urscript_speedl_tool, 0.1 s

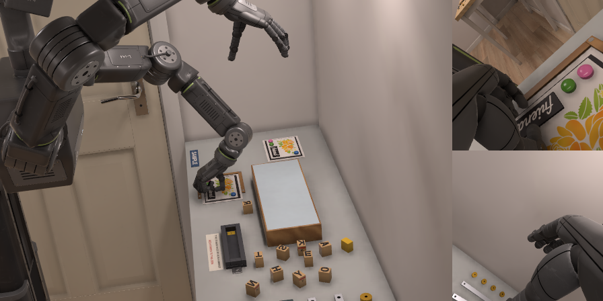R 5 514 1368, 0 100 0, 100 0 7, 81, tips 13 -10 103, 18 89 104, 3 90 105, -11 90 102, -24 88 86. L -164 1107 1854, 0 100 0, 100 0 8, 13, tips 14 -21 91, 14 -57 92, 6 -36 62, -9 -33 55, -18 -33 50. Base. Camera 1114, -5 46 88, 99 11 0

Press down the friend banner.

speedl(in_tool([0.000, 0.000, 0.000, 0.00, 0.00, 0.00]), a=5) # right
rq_move(0) # right
set_thumb([0.000, 0.000, 0.000]) # right
set_index([0.000, 0.000, 0.000]) # right
set_middle([0.000, 0.000, 0.000]) # right
set_ring([0.000, 0.000, 0.000]) # right
set_little([0.000, 0.000, 0.000]) # right
speedl(in_tool([-0.007, 0.003, -0.010, 0.00, 0.00, 0.00]), a=5) # left
rq_move(228) # left
set_thumb([0.002, 0.004, -0.009]) # left
set_index([0.003, 0.019, -0.019]) # left
set_middle([0.000, 0.000, 0.000]) # left
set_ring([0.000, -0.010, -0.013]) # left
set_little([-0.004, 0.001, -0.013]) # left
set_base([0.000, 0.000, 0.00])
